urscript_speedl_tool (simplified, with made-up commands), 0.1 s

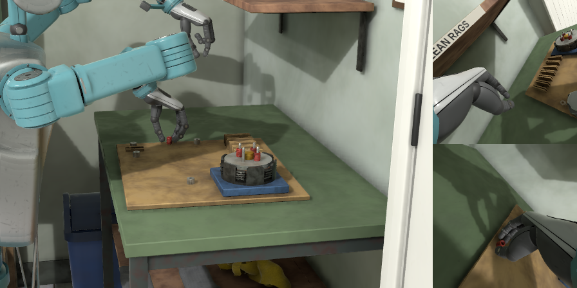R -118 529 1796, 0 100 0, 97 0 25, 17, tips 15 31 124, 24 63 125, 7 63 125. L -37 326 1902, 17 98 -5, -95 18 27, 1, tips 16 -35 124, 16 -59 125, 7 -43 74. Base. Camera 561, 0 29 96, 100 -1 0

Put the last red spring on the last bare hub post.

right: speedl(in_tool([0.000, 0.000, 0.000, 0.00, 0.00, 0.00]), a=5)
right: rq_move(231)
right: set_thumb([0.000, 0.000, 0.000])
right: set_index([0.000, 0.000, 0.000])
right: set_middle([0.000, -0.010, 0.001])
left: speedl(in_tool([0.000, 0.000, 0.000, 0.00, 0.00, 0.00]), a=5)
left: rq_move(251)
left: set_thumb([0.000, 0.000, 0.000])
left: set_index([0.000, 0.000, 0.000])
left: set_middle([0.000, 0.000, 0.000])
set_base([0.000, 0.000, 0.00])
